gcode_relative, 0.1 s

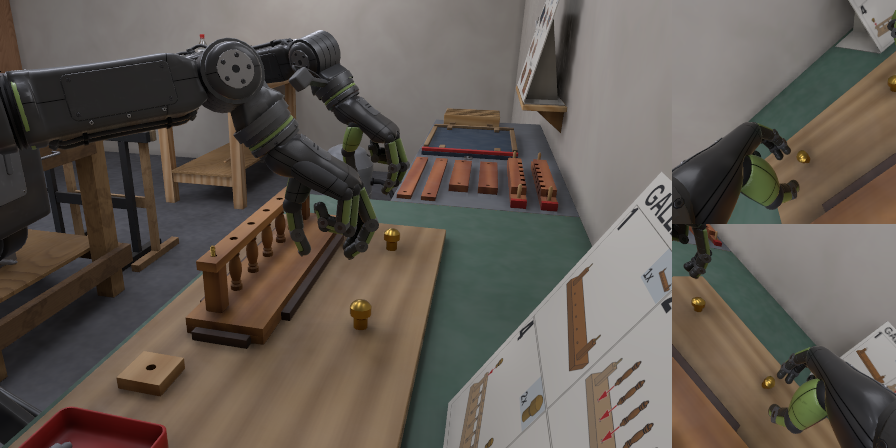R 664 -142 987, -1 0 -100, 99 17 -1, 38, tips 15 20 124, 24 73 125, 6 74 125, -10 40 66, -22 40 59. L 693 125 987, 0 0 -100, -98 19 0, 38, tips 15 -21 124, 24 -74 125, 7 -73 125, -10 -41 66, -21 -40 59. Base. Camera 763 -737 1243, -14 92 -36, 99 15 0

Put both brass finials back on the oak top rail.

T1 G91 G1 X10.5 Y0.7 Z-10.7 A0.0 B0.0 C1.7 S37.6
T2 G91 G1 X10.2 Y-4.0 Z-10.5 A0.1 B-0.2 C-0.4 S37.6
